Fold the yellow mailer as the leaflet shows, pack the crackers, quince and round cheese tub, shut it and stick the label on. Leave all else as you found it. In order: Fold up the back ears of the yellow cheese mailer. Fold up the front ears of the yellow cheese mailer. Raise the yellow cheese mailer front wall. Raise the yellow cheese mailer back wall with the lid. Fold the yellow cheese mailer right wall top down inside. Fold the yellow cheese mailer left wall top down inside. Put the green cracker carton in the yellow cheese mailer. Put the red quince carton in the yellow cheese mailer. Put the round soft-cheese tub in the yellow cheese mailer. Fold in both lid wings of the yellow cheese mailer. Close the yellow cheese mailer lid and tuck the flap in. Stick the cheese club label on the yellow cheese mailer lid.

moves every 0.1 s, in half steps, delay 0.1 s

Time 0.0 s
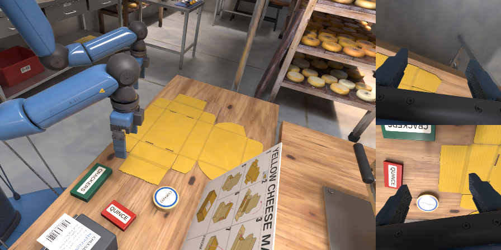C540 R473626374500600500512500599094e404592343 L462643490500600500512500599094e397601447

hold
B500502499
B501507498
B501514496
B502521493
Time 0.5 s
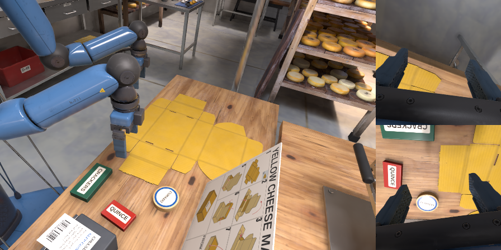C540 R473626376500600500512500599094e404592346 L463643492500600500512500599094e398601449

B503528491
B504534489
B504540487
B504544485
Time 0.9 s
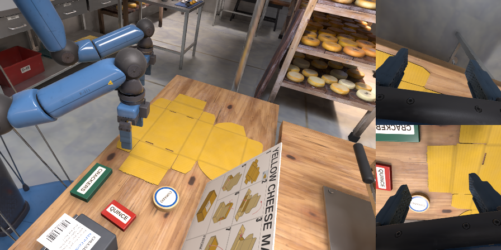C540 R477626386500600500516500599094e406592358 L470643503500600500516500599094e403601462

B505548484
B506551483
B506555482
B506557482
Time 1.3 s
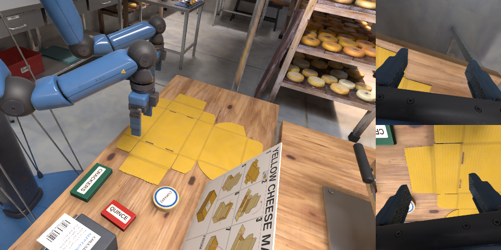C540 R482626402500600500521500598094e410592378 L482643518500600500521500598094e413601481

B506558481
B507557481
B506557481
B506556482
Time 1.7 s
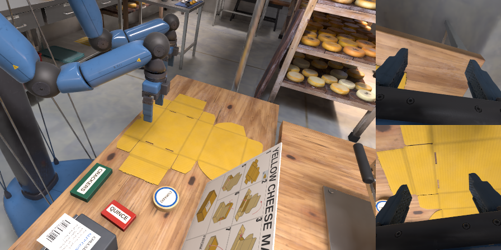C540 R489626420500600500526500596094e416592399 L496643536500600500527500596094e425601502

B506554482
B506550483
B505547485
B504543486
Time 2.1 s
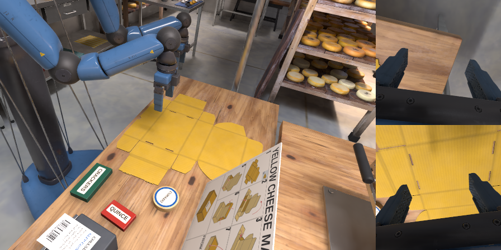C540 R497626435500600500531500595094e422592418 L509643550500600500532500595094e437601520

B504538487
B503531489
B502525492
B502519494
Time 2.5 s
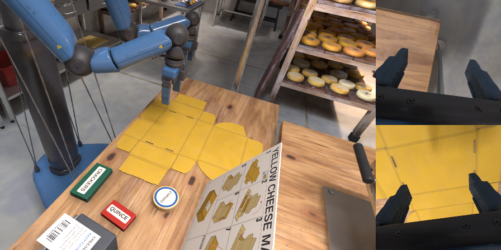C540 R502626445500600500535500594094e427592430 L519643560500600500535500594094e445601532

B501512496
B500505498
hold
hold
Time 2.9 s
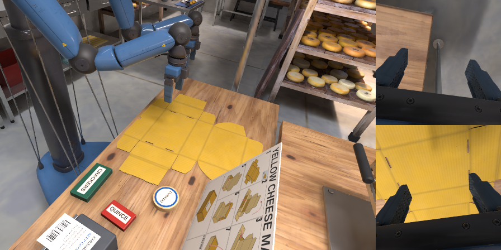C540 R503626446500600500535500594094e428592432 L520643561500600500536500593094e446601534

R503510475500500500460 L510504467499502502460
R508524452499502502460 L525514439498504506460
R512534434499502504460 L535518419498504506460
R513538426500500504500 L537518409498502506500
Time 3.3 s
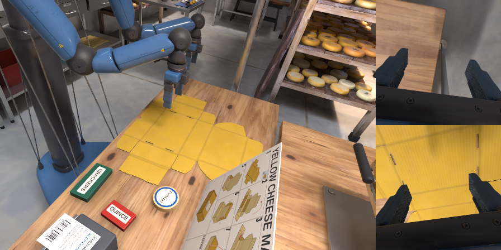C540 R505632434498600500536501593084e428593429 L526646547496600499538502593079e450600532

R508538422500500504460 L532520405498502506460
R506540421499500502460 L528520404498502506460
R506540423500500500460 L525520405499502504460
R506540423502498501460 L527520406501500503460
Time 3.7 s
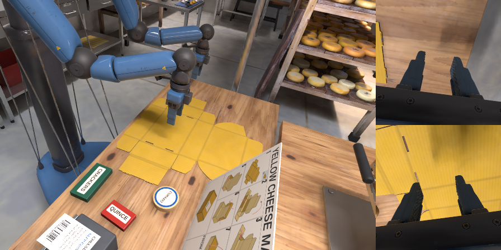C540 R506640419496600500536501593049e429592422 L532650528493600498539504592028e456598526

R508540422500498500460 L527520406502498501472
R508538422500498500466 L532518405
R509534420501498498500 L532514405501496498500
R510528418500500496500 L532508405501496496500
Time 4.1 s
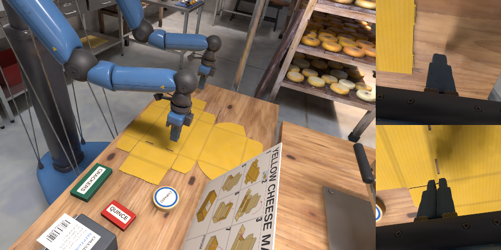C540 R509648402496600501534500594000e432590415 L539655507492600500537503593000e464594519

R508526417500500496500 L531504402501498492500
R507524419500500496500 L528502404501498492500
R504524429497500497500 L523504412498498493500
R502524443497500497500 L518506424498498493500
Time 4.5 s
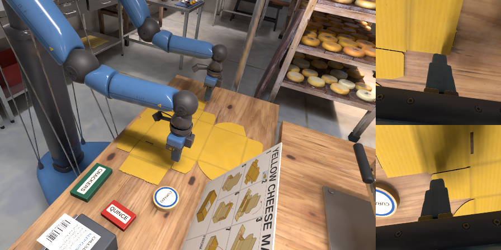C540 R510655382499600501534500594000e435586408 L546656484498600501535500594000e471588510

R501526464 L512514447498498495500
R499522480 L507518471
R498512493 L502512490499500497500
L499502497
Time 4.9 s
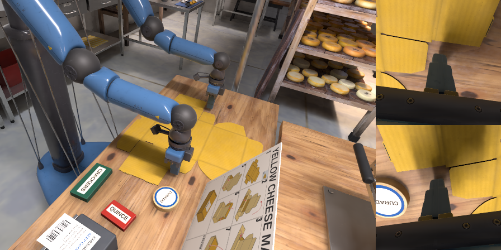C540 R511659378500600500535500594000e437584405 L547659478500600500535500594000e474585506

hold
hold
R500500500
hold
R501504503 L502504501
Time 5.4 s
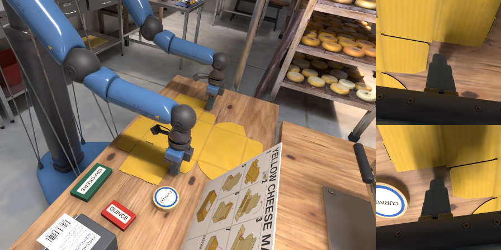C540 R511659378500600500535500594000e437584405 L547659478500600500535500594000e473586506

R500510504 L500512500
R500520506499500497500 L498520499
R500526504 L498528499
R502524507500500500500 L498522495
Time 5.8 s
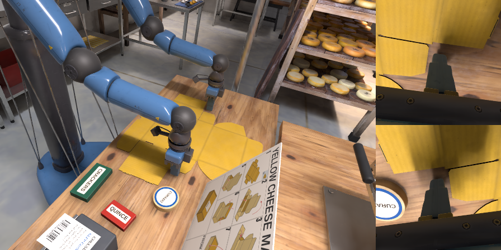C540 R511663379500600500535500594000e437584405 L547663478500600500535500594000e474585505

R505512510 L495510490
R509512516 L494510483499500502500
R509512521 L494510481
R509506523 L494504481
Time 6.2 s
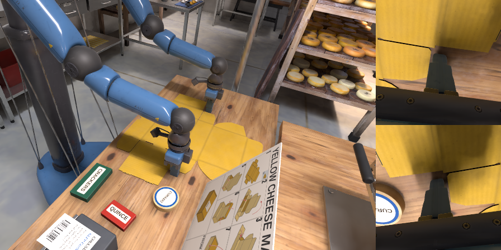C540 R511663381500600499534501594000e439583406 L546663476500600501535499594000e475584504

R506496517 L495494485
R505484515 L496482488
R505470515 L495470485
R506464519 L490464481
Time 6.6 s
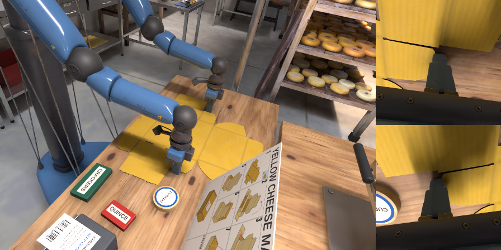C540 R512661382500600498535502594000e437585407 L547661475500600502534498594000e473585504

R507464522 L489464479
R503482510 L493482491
R493512489 L504512512
R491534479 L509534523
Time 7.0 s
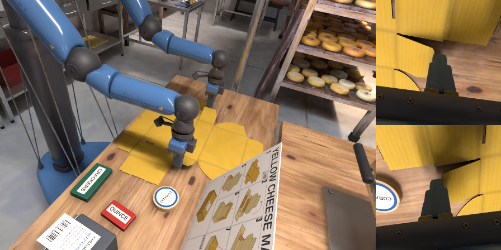C540 R512656383500600499535501594000e437585407 L546656474500600501535499594000e473586504

R495542485 L506540513
R500534500 L498534499
R505514515 L492516486
R506494519 L492494482
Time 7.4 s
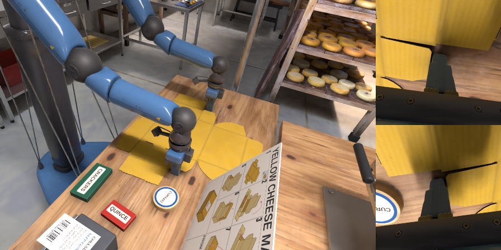C540 R512663381500600500535500594000e438584406 L546663476500600500535500594000e474585504

R504480517 L493478485
R506468519 L494468483
R509464523 L491466477
R511466528 L488466474
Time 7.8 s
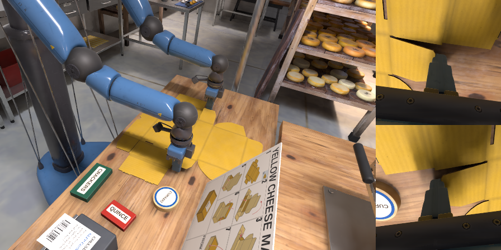C540 R512658383500600499535501594000e437585408 L546658474500600501535499594000e473585503

R512470530 L488470470
R513476533 L487476467
R514482535 L487480465
R515486540 L486486465
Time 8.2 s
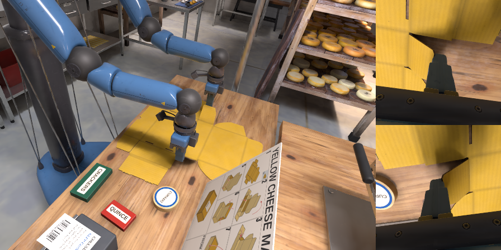C540 R514651389500600499534500594000e438585410 L543651468500600500535500594000e471586501

R514486537 L486484463
R515490540 L483490459
R515498544 L483498455
R516510547 L481508454
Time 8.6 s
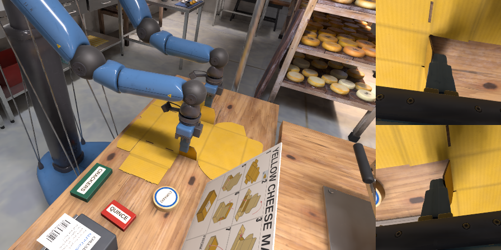C540 R518649398500600500535500594000e439584414 L540649459500600500535500594000e471585497

R517520545 L481520454
R515530540 L484530462
R511536532 L488536470
R509538521 L491538477
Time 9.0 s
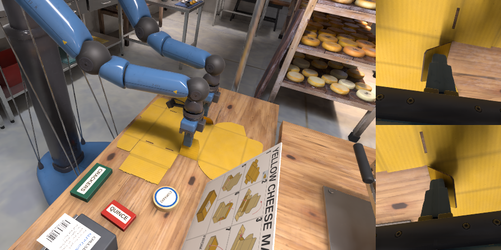C540 R521655408500600500535500594000e443582417 L537655449500600500535500594000e471583493

R506536513 L495538485
R503530508 L498530493
R502522505 L499522497
R500504500 L499504502
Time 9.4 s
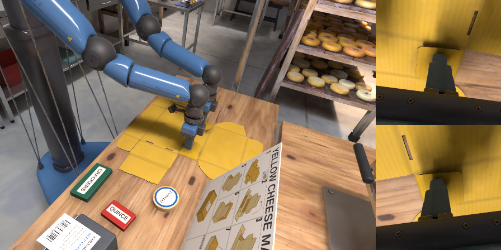C540 R522661410500600500535500594000e446579418 L536661447500600500535500594000e473580490

R498484495 L500484504
R495466485 L507466515
R489458472 L511456528
R484460462 L513460539
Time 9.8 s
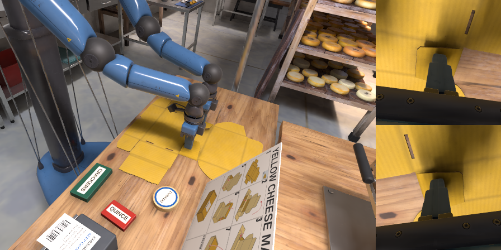C540 R521655407501600500535500594000e442582417 L537655450500600500535500594000e471583493

R480470452 L516470547
R483482459 L517482541
R491494479 L507494520
hold
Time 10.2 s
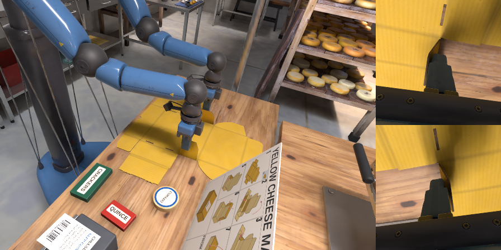C540 R518651399501600500535500594000e439584414 L540650458500600500535500594000e470585497

hold
hold
L500498500
hold
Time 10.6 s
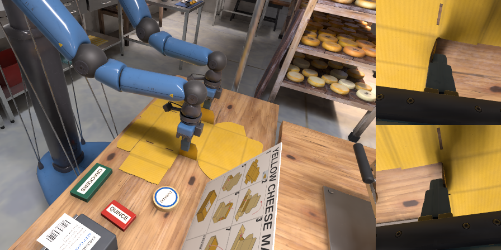C540 R518651399500600500535500594000e439584414 L540651458500600500535500594000e470585497

R501498503 L500498500
hold
hold
hold
R485500484 L503500525
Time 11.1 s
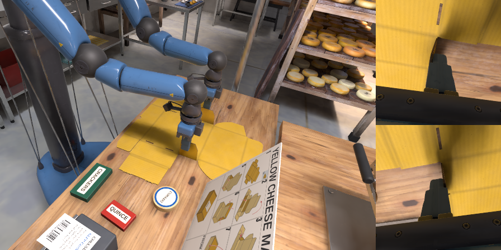C540 R518651399500600500535500594000e440584414 L540651458500600500535500594000e471585497

R466504470 L502502550
R440510473 L481506561
R419512488 L456510560
R406516501501500503500 L434516561499502502500
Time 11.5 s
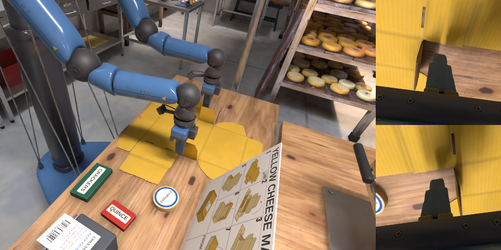C540 R509652394500600500535500594000e428592413 L537652468500600500535500594000e464592505

R402518510 L422518560
R401520512502498501500 L417520561
R402518510 L420520559499500502500
R401512507500500500500 L421514562
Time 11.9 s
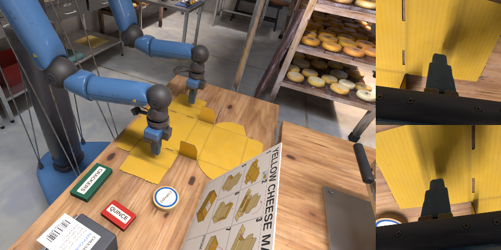C540 R484657396500600501534499594000e408601417 L518656483499600499536502593000e445601515

R404508506 L423508563500500500500
R414506506498502499500 L429506557503498499500
R429506507 L440508546503498499500
R454514508 L458516527
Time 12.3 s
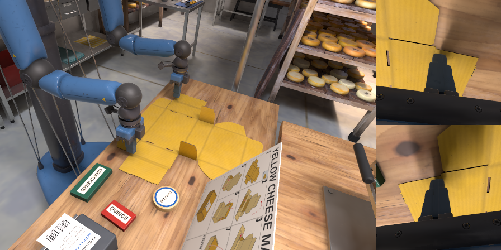C540 R465658397501600500535499594000e389604422 L502658495500600499535501594000e427604523

R477524509 L477524510
R492530505 L491528501
R499530504 L497530497
R503518508 L497518492
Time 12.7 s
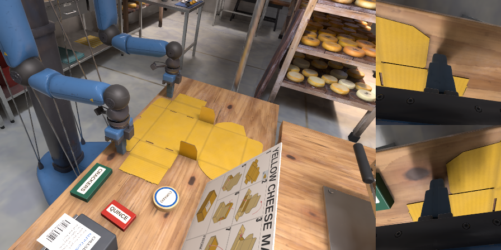C540 R462663398501600500535499594000e386604424 L499663497499600500535501594000e424604524

R506510513 L496508488
R509510521 L494508481
R509508523 L493506478
R508500518 L496496483
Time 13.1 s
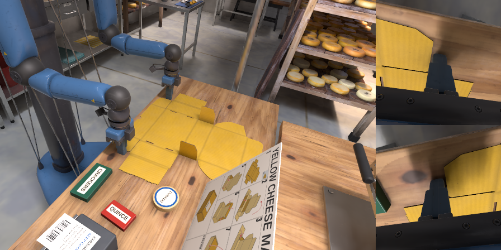C540 R463663400500600499534500594000e386604423 L498663494500600500535500594000e424604524

R508488514 L496486488
R507474515503500499500 L497474486
R506466517 L493466485
R506466519 L492464482
